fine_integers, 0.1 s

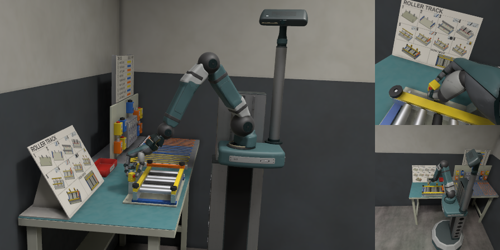R 311 -475 96, 48 -7 -88, -14 -99 0, 14, tips 15 26 125, 15 65 126, 7 43 74. Base. Camera 1887 -149 628, -98 -6 -19, -7 100 4
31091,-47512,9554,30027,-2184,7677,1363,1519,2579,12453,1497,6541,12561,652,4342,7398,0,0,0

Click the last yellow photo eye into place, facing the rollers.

31094,-47515,9531,30028,-2181,7680,0,1626,4089,12075,1697,5075,12087,650,4338,7154,1,0,0
